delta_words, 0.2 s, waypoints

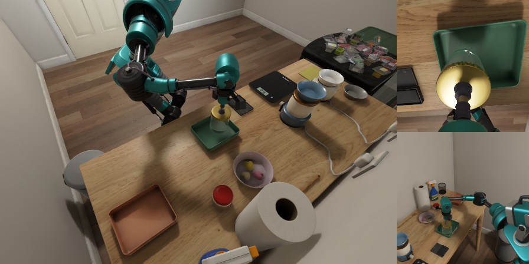R 105 499 471, 5 100 -3, -75 2 -66, 0. Camera 1357, 3 80 60, 100 -3 0

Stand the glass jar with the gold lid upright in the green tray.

R left 1 down 3 tipaway 0 open 40
